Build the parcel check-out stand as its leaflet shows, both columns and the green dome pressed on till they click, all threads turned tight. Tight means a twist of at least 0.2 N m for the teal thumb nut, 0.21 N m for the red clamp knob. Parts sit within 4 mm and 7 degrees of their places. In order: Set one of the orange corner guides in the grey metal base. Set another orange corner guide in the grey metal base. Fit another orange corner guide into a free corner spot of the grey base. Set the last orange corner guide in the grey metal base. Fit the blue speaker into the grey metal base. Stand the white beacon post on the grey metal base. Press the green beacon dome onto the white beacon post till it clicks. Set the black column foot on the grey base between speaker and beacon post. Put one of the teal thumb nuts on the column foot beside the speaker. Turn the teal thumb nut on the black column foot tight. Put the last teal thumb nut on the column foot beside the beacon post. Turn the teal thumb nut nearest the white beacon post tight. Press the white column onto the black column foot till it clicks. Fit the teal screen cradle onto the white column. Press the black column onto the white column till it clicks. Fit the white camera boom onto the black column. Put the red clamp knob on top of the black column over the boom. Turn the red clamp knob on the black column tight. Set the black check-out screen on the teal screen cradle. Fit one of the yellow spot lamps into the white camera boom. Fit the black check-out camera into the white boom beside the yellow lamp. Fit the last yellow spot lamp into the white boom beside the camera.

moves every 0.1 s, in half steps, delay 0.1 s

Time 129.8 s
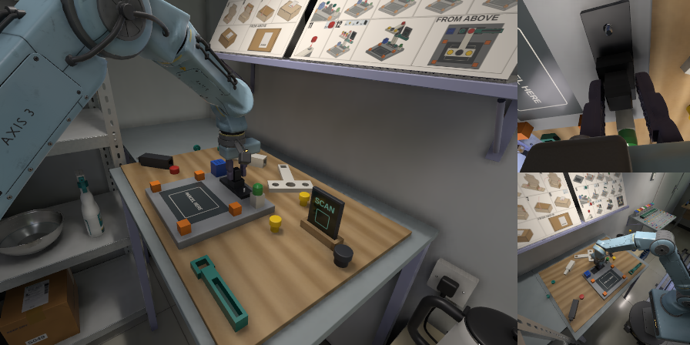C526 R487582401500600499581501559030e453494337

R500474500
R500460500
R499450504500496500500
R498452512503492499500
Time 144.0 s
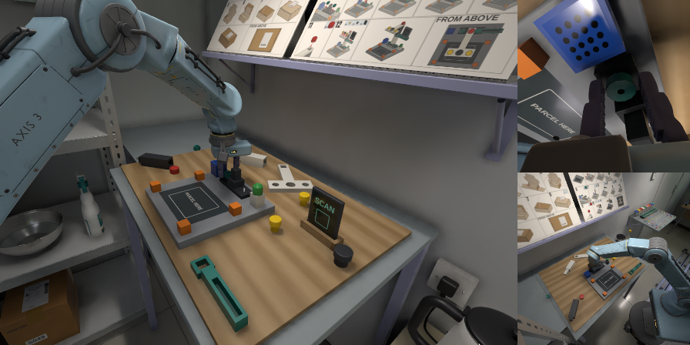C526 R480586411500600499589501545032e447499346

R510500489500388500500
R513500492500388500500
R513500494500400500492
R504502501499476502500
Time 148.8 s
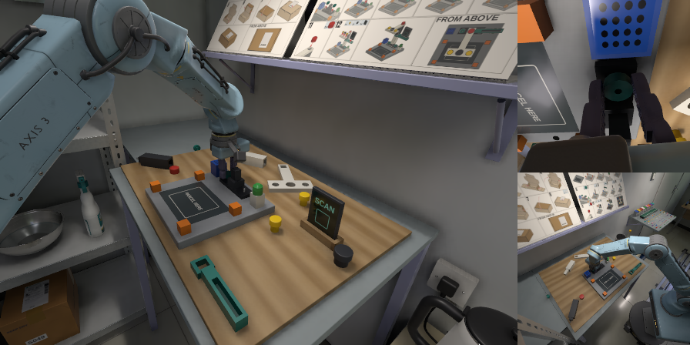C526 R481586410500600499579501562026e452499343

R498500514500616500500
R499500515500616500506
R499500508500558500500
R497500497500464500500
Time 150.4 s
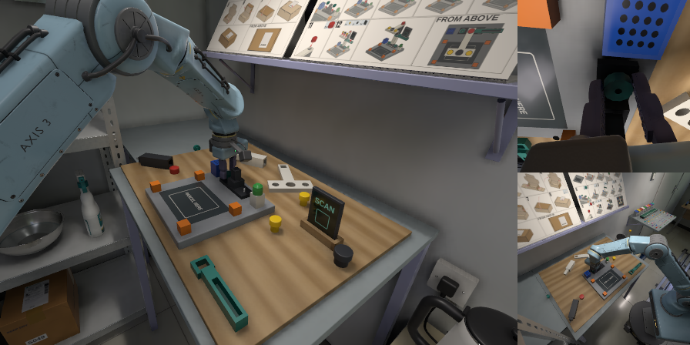C526 R481586410500600499569501573027e453499343

R496500513500612500500
R498500512500598500500
R501500511500578500500
R502500507500546500500
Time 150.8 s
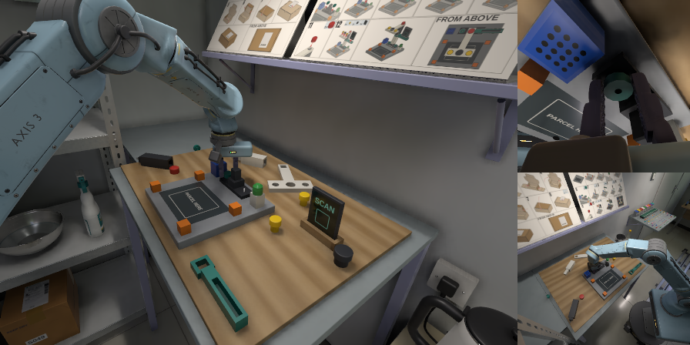C526 R480586412499600499600501505026e446500347

hold
hold
R497500495500456500505
R497500491500412500500
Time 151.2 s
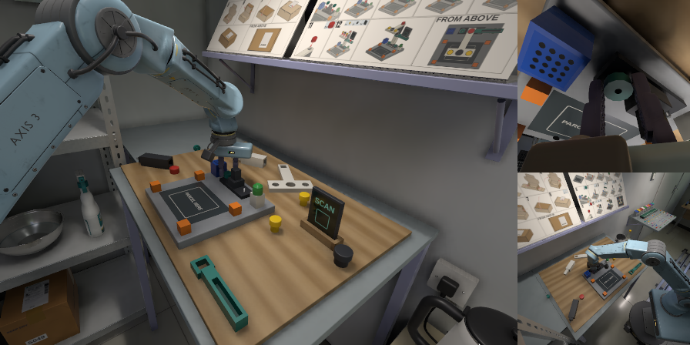C526 R480586413499600499600501492026e445501348

R498500487502394501500
R502498486502394501500
R506498487500394500500
R509500490500394500500
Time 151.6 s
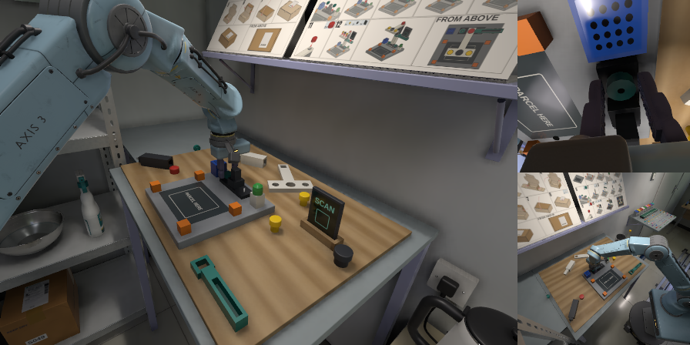C526 R480586410499600499574501567032e450498344

R513502494500394500500
R512500496500410500492
R504500501500486500500
R494500506500568500500
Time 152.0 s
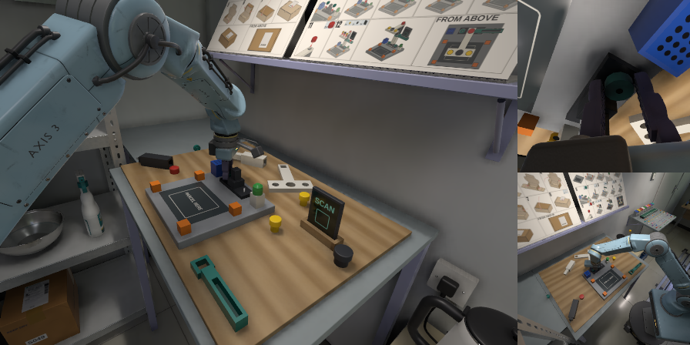C526 R482586409500600499516501599027e457499340

R491500508500608500500
R492500510500612500500
R494500511500612500500
R496500513500614500500
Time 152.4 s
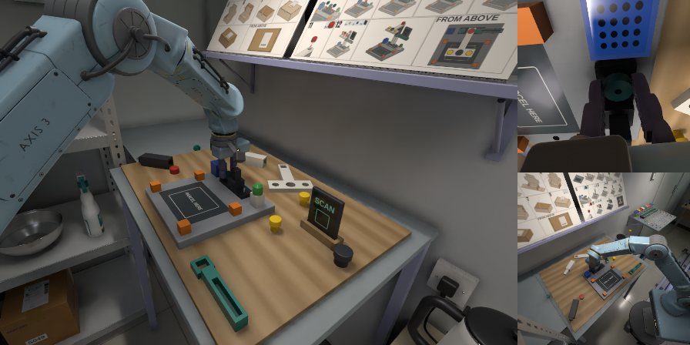C526 R481586411499600499580501560026e452499343

R499500515500616500500
R499500515500614500506e462512527
R498500506500550500500
R496500494500454500500
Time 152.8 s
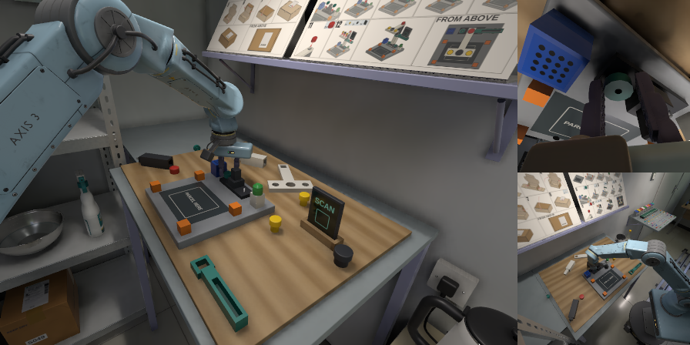C526 R480586413499600500599501484032e445501348

R501500485500398500500
R501500485500386500500
R502500486500386500500
R509500486500384500500
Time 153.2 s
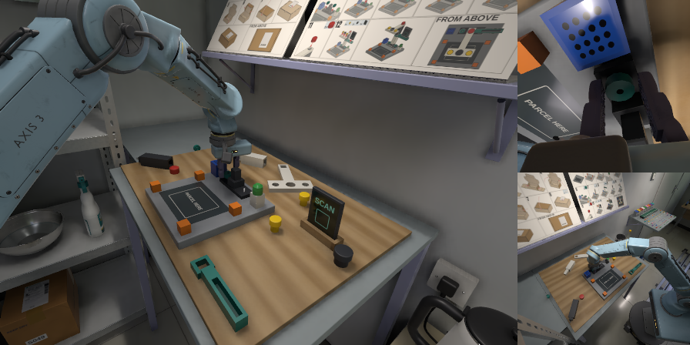C526 R480586411499600499590501543032e448499345

R512500489500386500500
R513500494500392500500
R509500497500428500492
R501500503500510500500
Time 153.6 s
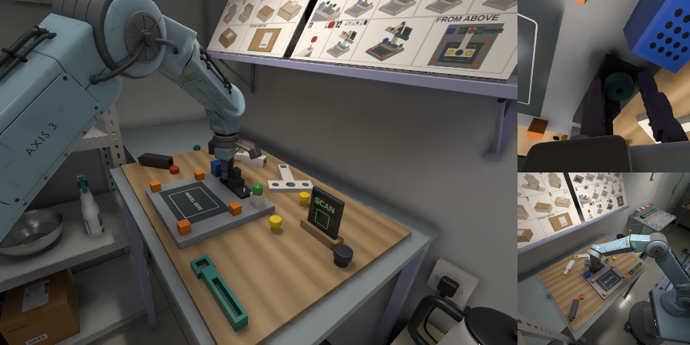C526 R482586409500600499521501598032e456499341

R491500508500582500500
R488500511500612500500
R490500511500616500500
R493500515500614500497
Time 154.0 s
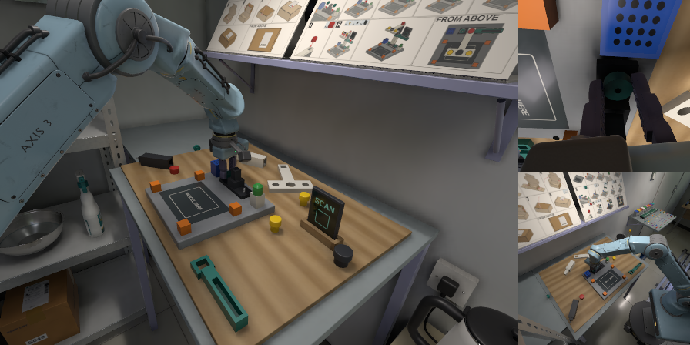C526 R481586410499600499570501571026e453499343

R497500516500614500500
R499500516500618500500
R499500515500604500506
R498500506501520498500
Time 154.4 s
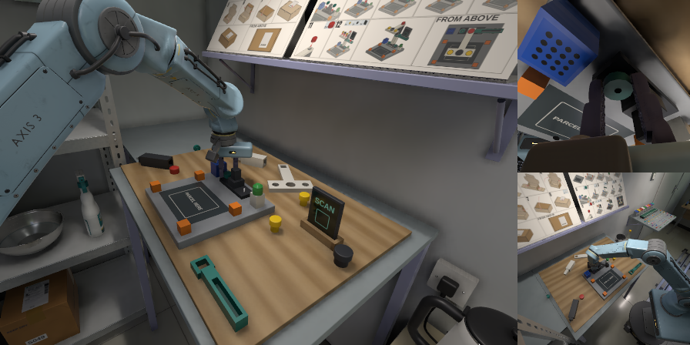C526 R480586413499600499600501494026e446500347

R496500492500432500500
R499500485500392500500
R503500484500388500500
R504498487500388500500
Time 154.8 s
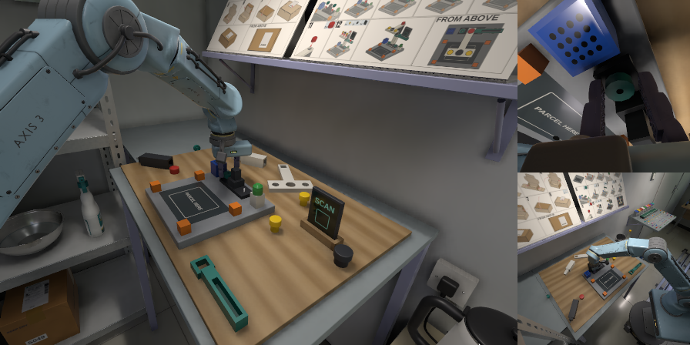C526 R480587411500600499592501539032e448499346

R510498489502386501500
R511500491502388501500
R513502494500392500492
R507502498500450500500
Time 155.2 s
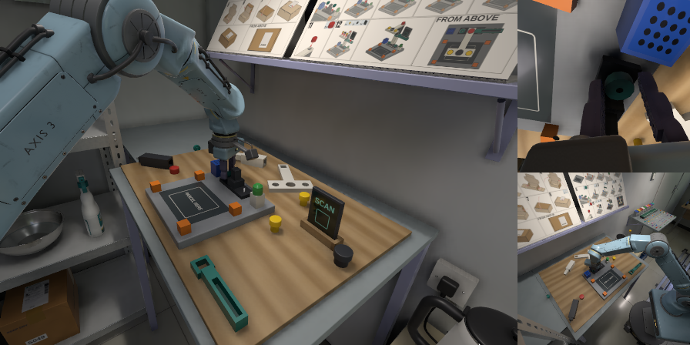C526 R482586409499600499531501595032e455499341

R498500506500540500500
R491498508500596500500
R490498511500612500500
R492498512500616500497
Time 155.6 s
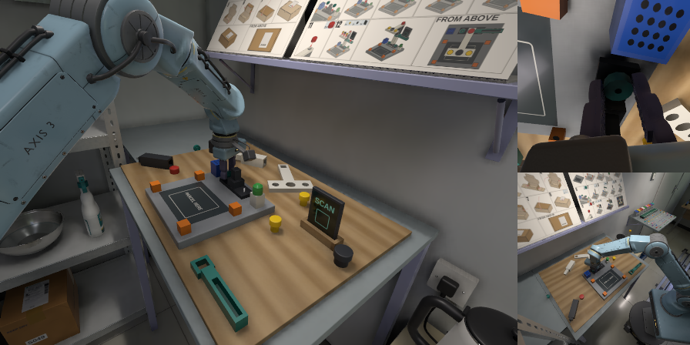C526 R481587410499600499559501581026e455499342

R496498513500614500500e460504527
R498498514500608500500
R500498513500590500500
R501498511500564500500
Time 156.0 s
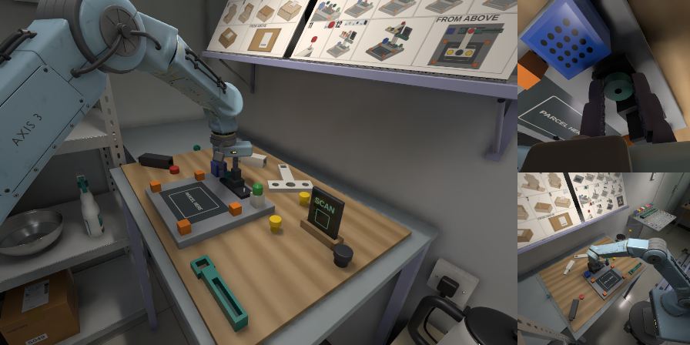C526 R480587412499600499599501514026e447500347

R502498507500534500500
hold
hold
R499498497501456498505
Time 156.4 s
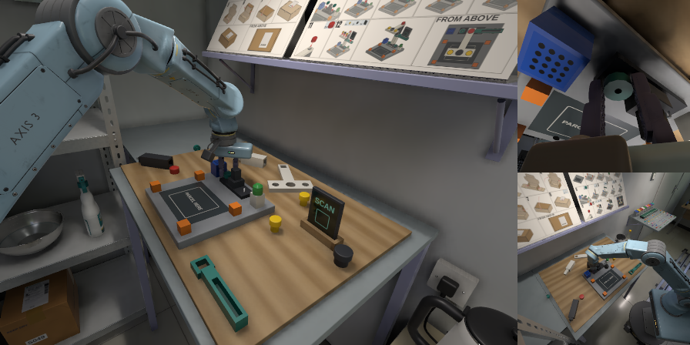C526 R480587413499600499600501492026e445501348

R497498491500412500500
R499500485500394500500
R502500486502394501500
R506500487500394500500
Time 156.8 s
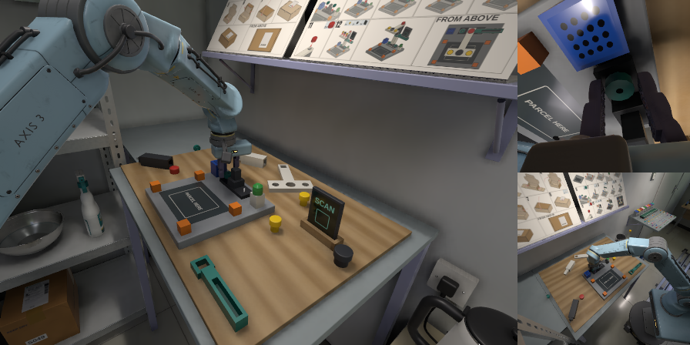C526 R480586411499600499586501551031e448499345

R511500491500394500500
R513500494500392500500
R512500496500410500493
R502500501500486500500
